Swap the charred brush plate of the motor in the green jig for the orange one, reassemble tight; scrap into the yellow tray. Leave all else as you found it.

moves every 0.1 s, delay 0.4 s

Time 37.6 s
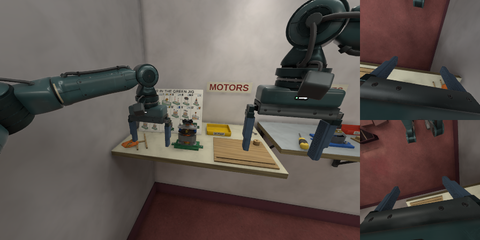C521 R555544313500600501404500526110e607502259 L481563355500600501403500526110e420522312 E515521

hold
R500498500 L500498500
R500494500e500494500 L500494500e500494500
R500488500e500488500 L500488500e500488500
R500483500e500483500 L500483500e500482500
R500479500e500480500 L500479500e500480500
R500474500e499477500 L500473500e501477500
R500474500e499477500 L500474500e501477500
R500478500e500479500 L500478500e500478500
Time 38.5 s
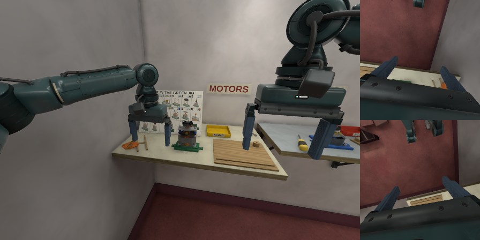C521 R555544313500600501404500526110e607503259 L481563355500600501403500526110e420522312 E515521

R500480500e500479500 L500481500e500479500
R500480500e500479500 L500480500e500480500
R500479500e500479500 L500479500e500480500
R500481500e500480500 L500481500e500480500
R500481500e500480500 L500481500e500480500
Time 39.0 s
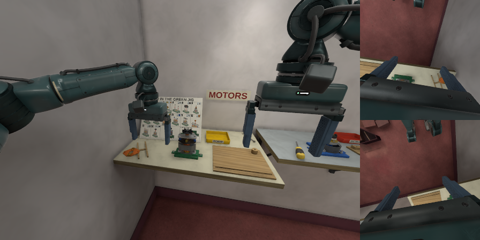C521 R555542313500600501404500526110e606503259 L481561355500600501403500526110e420522312 E515521

R500479500e500480500 L500479500e500479500
R500479500e500480500 L500479500e500480500
R500480500e500480500 L500480500e500480500
R500481500e501480500 L500481500e500480500
R500480500e500480500 L500480500e500480500
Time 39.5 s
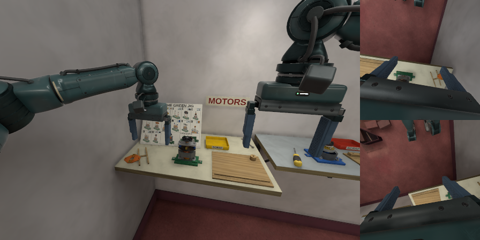C521 R555542313500600501404500526110e606503259 L481561355500600501403500526110e420522312 E515521

R500481500e500480500 L500481500e500481500
R500481500e500480500 L500481500e500480500
R500483500e501481500 L500483500e500481500
R500486500e502482500 L500486500e499482500
R500491500e502487500 L500491500e499488501
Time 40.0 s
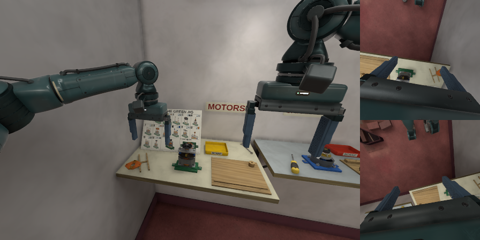C521 R555542313500600501404500526110e606503259 L481561355500600501403500526110e420522312 E515521

hold
hold
hold
hold
hold
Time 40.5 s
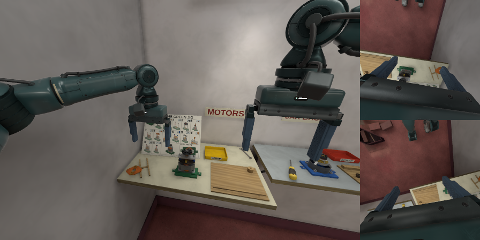C521 R555544313500600501404500526110e607503259 L481564355500600501403500526110e420522313 E515521

hold
R500502500500500501500
R498506501499501503500
R496511501498501505500
R495515501497502508500
R493520501496503511500e514521507
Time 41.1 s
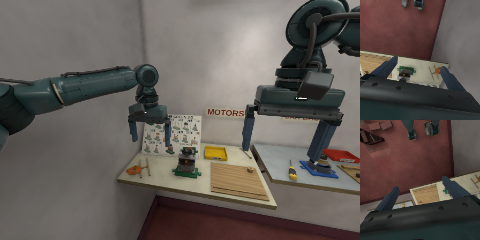C521 R555544313500600501404500526110e607502259 L481563355500600501403500526110e420522313 E515521

R492524500495504513500e517528508
R490527499494506515500e518530506
R488529498493507517500e519532503
R487530497492508518500e520537502
R488530496491510519500e520539499
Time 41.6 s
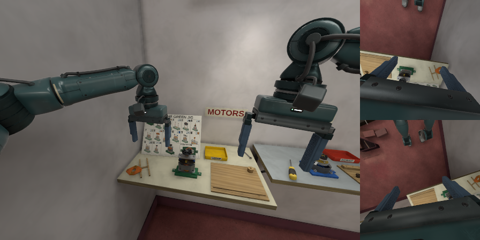C521 R553551313488599497405489530110e611508261 L481563355500600501403500526110e420522313 E515521

R488529495490513520500e521543495
R488528493489514520500e520543491
R490527493488516520500e518544488
R492525493487517520500e517542483
R494524492486518519500e516541479
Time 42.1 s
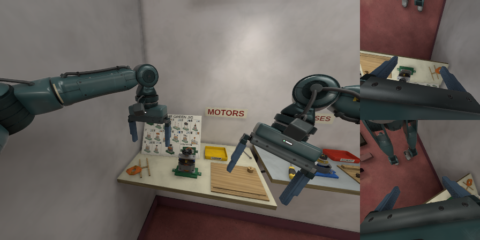C521 R547567312456589487418466546110e621527263 L481563355500600501403500526110e420522312 E515521

R496523492486519517500e513538476
R498521493485519516500e511534474
R501519494485519514500e510529471
R503519493485519512500e508525470
R505519493486518511500e507519470
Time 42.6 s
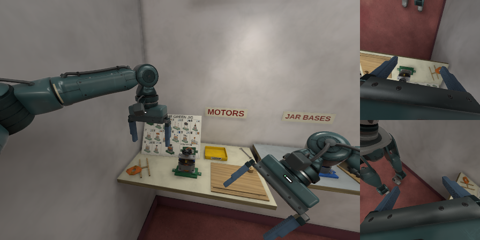C521 R541581308423563488452456575110e631550255 L481563355500600501403500526110e420522312 E515521

R506518493487517510500e505516471
R506516494487515508500e504512474
R506514494488514506500e503508477
R506513494490512505500e502507479
R506512494491510504500
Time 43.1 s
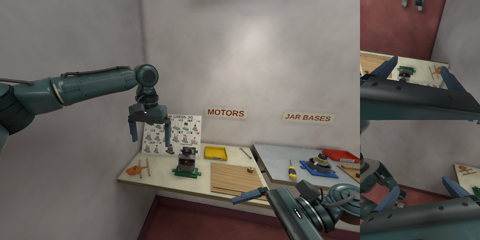C521 R542593304409540505493473596110e636565240 L481563355500600501403500526110e420522313 E515521

R505509496493508503500
R504507497495506502500
R503504497496504502500
hold
R500501500
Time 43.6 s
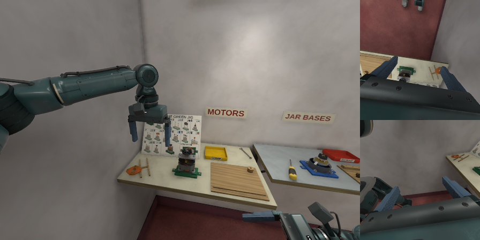C521 R546600301408532521520494598110e637569228 L481563355500600501403500526110e420522312 E515521

hold
hold
hold
B502499500
B507498501
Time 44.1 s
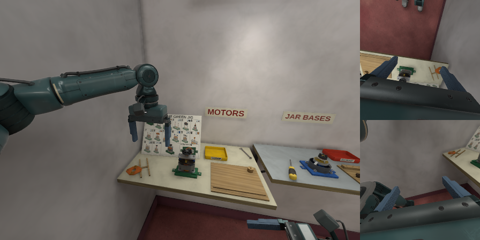C521 R547602300408531525526500596110e638569225 L481563355500600501403500526110e420522313 E515521

B515495502
B524492502
B533489503
B540486504
B547484505
B553483505
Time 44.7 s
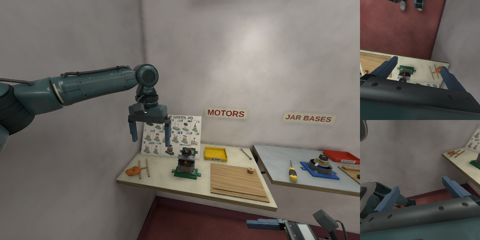C521 R547602300408531525526500597110e638569225 L481563355500600501403500526110e420522313 E515521

B557481505
B561480506
B564479507
B566478507
B565478506
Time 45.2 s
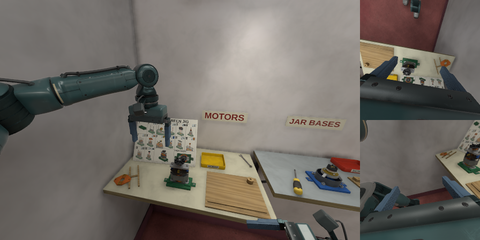C521 R547602300408531525526500597110e638569225 L481563355500600501403500526110e420522313 E515521

B565478506
B563479506
B559480506
B555482506
B551483505
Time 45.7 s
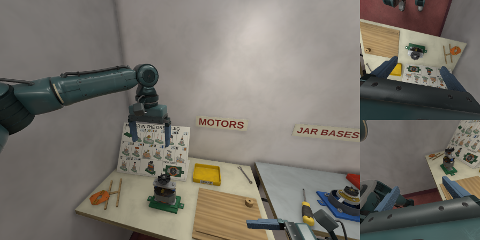C521 R547602300408531525526500597110e638569224 L481563355500600501403500526110e420522312 E515521

B545485504
B538487504
B530490503
B523493502
B514495501
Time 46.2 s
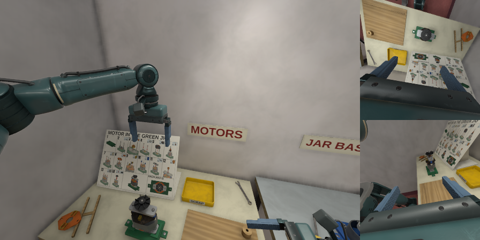C521 R547602300408531525526500597110e638569225 L481563355500600501403500526110e420522312 E515521

hold
hold
hold
hold
hold
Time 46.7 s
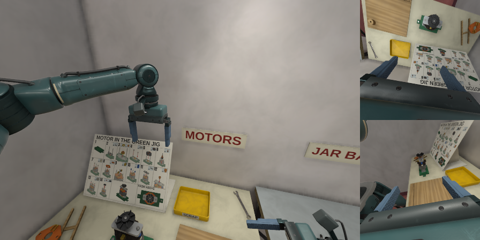C521 R547603300408531525526500597110e638569224 L481563355500600501403500526110e420522312 E515521

hold
hold
hold
L499502499
L496507495
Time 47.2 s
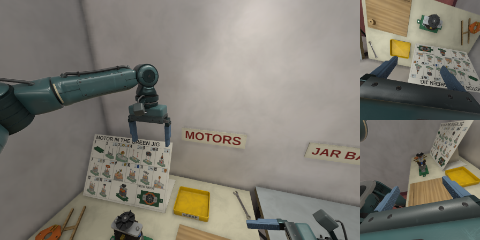C521 R547602300408531525526500597110e638569224 L481563355500600501403500526110e420522312 E515521

L491513490500500501500
L486519486
L484525480500499501500
L482529474499499501500
L481530469499500501500
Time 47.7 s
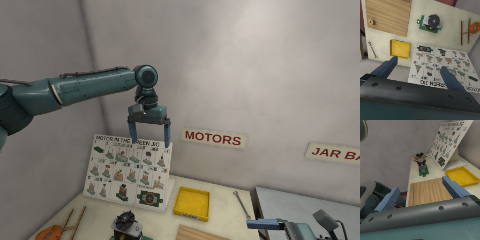C521 R547602300408531525526500597110e638569225 L481564355500600501403500526110e418522312 E515521

L482530465
L484529462
L486526462
L488522465499501499500
L491518469
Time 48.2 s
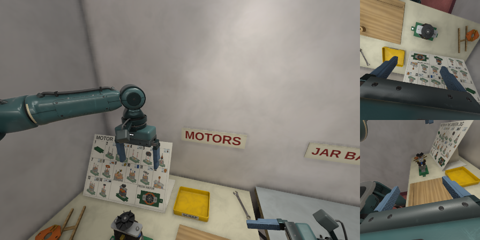C521 R547602300408531525526500597110e638569225 L472578342498600500403498525110e406529307 E515521

L494513475499500499500
L496508483
L498504492500500499500
hold
hold
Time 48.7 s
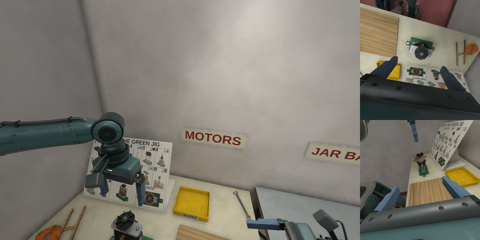C521 R547602300408531525526500597110e638569225 L465590325499600500403499526110e394537298 E515521

hold
E503509
E512532
E523561
E530581
E530580
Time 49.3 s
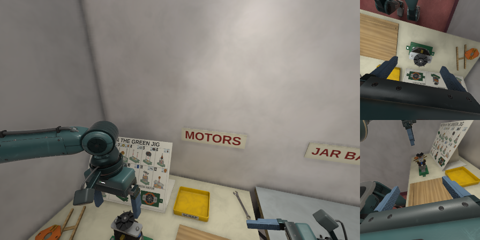C521 R547602300408531525526500597110e638569225 L463594319500600500403500526110e391539295 E515521

E522557
hold
hold
hold
hold
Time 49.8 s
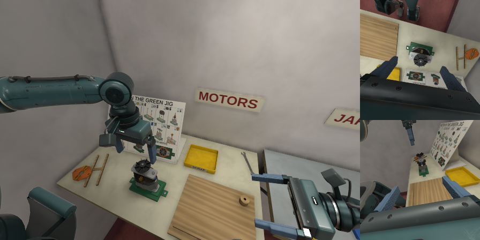C535 R554597296411531533535500594110e637564212 L472588323500600500406500535110e398534306 E521535

hold
hold
R491503504500500500474 L501503506500501500460
R480507510 L501508513
R469511517 L501518517
R461514522 L501525516
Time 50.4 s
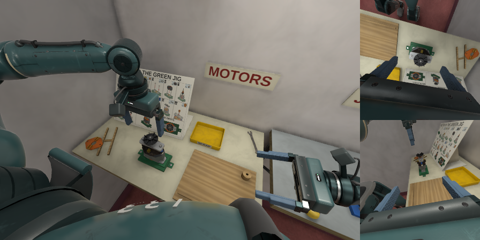C544 R558594294413531539541500591110e636560205 L478585325500600500409500540110e403531314 E524544

R455515523 L501524509500501501500
R454515523500501500500 L501519503
R455516523e484507551 L500510500500500500500
R455517524500501499500e480505552 L500503500
R456519523e476506549
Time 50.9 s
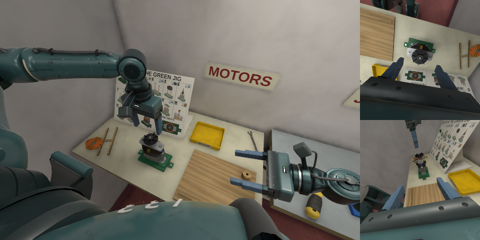C544 R542599302413531538540500591084e634567218 L478593332500600500409500541077e405533316 E524544

R456522522e472508546 L500500500
R458525521
R461526519
R470523515
R479517510
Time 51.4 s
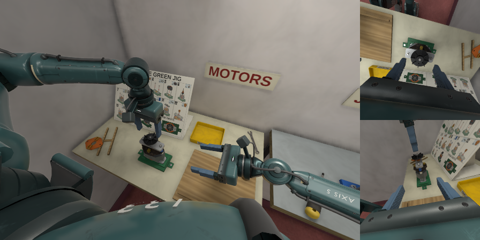C544 R517608314413531539541500591084e624573244 L479597332499600500409500542070e406534317 E524544

R490509505
hold
hold
hold
R492504503 L500506500
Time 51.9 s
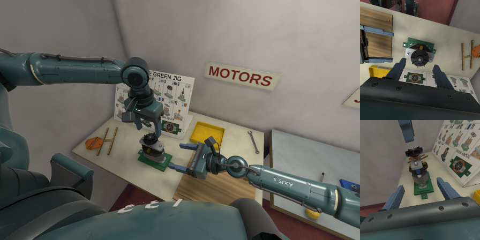C544 R500619322413531539541500591084e608581259 L479597332499600500409500542070e405534316 E524544

R482508507 L500511499
R471512512 L500514499
R463514516500501500500 L500515499
R463513516 L500515500
R469511514 L500514500
R478508511 L500511500
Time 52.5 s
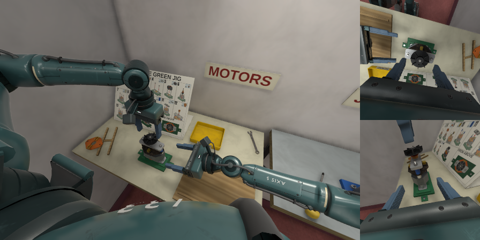C544 R497621324413531539541500591084e604582262 L479599332499600500409500542070e406535317 E524544

R484506508 L500508500
R491503505
hold
hold
R501500500500500500460 L500500500500500500460
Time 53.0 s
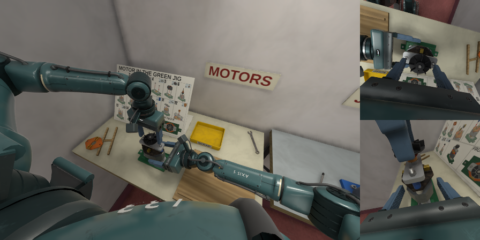C544 R480627331414531540542500591084e586588268 L479607332499600500409500542070e406537318 E524544

R501500500500500500460 L500500500500500500460
R500500500500500500460 L500500500500500500460
R500500500500500500460 L500500500500500500460
R500500500500500500460 L500500500500500500490
R501500501500500500490 L500500500500500500490
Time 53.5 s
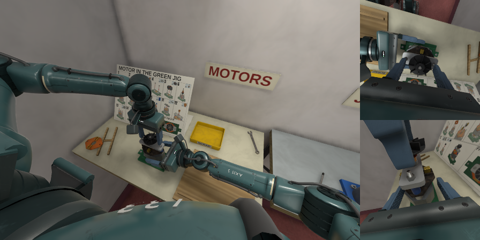C544 R477628333414531540542500591080e584589269 L479608332499600500409500542070e406538318 E524544

R501501501500500500490 L500499500500500500490
R501502501500500500490 L500496500
R501504501 L500493500
L500491500
L500489500
R501504500 L501486500
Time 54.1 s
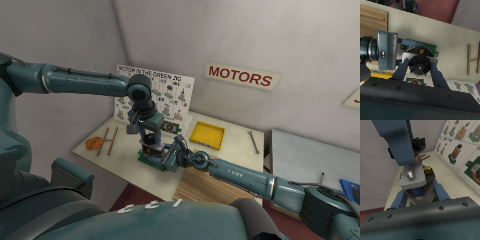C544 R477628332414531540542500591058e584590269 L479608332499600500409500542055e406538318 E524544

L500489500
L500491501
L500491501
L500494500
L500498500
